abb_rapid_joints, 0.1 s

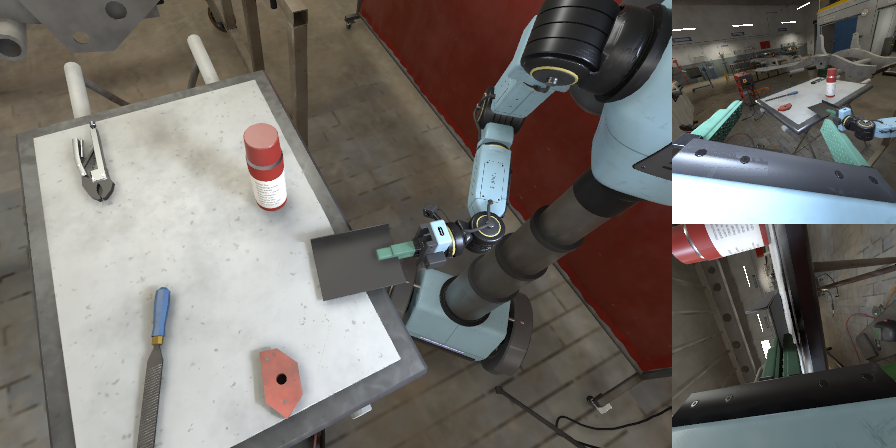R joints -36 -2 -6 121 -93 -61 3, 261 -378 1054, 54 -84 -8, -4 6 -100, 2. L joints 23 30 -8 123 -79 65 -57, 399 93 1336, 19 -98 -7, -92 -15 -37, 110. Torso joints 503. Camera 577 -405 1714, -46 -11 -88, -33 94 6
T_ROB_R: MoveAbsJ [-35.8,-1.9,-5.7,121.0,-92.5,-61.0,2.6], vmax, fine, tool0;
T_ROB_R: g_MoveTo 1.9;
T_ROB_L: MoveAbsJ [23.1,30.1,-7.8,123.0,-79.4,64.7,-56.8], vmax, fine, tool0;
T_ROB_L: g_MoveTo 110.0;
Set_torso [503.1];

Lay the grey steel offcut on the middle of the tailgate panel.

T_ROB_R: MoveAbsJ [-36.9,-3.9,-5.1,129.3,-85.4,-59.5,-8.1], vmax, fine, tool0;
T_ROB_R: g_MoveTo 0.2;
